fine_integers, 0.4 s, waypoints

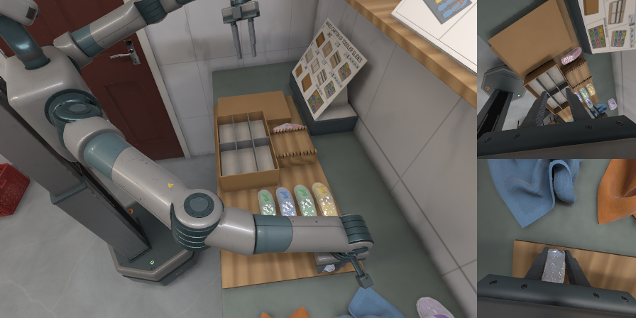R 460 -850 849, 0 0 -100, -87 50 0, 42. L 695 -164 1189, -14 -37 -92, 61 -77 21, 48. Base. Camera 169 -900 1631, 33 56 -76, 81 -58 -8
45953,-84986,84864,-15756,27170,48,4168,69459,-16374,118888,26693,8707,-3641,4792,0,0,0

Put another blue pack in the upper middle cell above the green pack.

46027,-84098,95328,-15754,27174,42,3681,69445,-16375,118897,26687,8708,-3641,4792,5,7,4
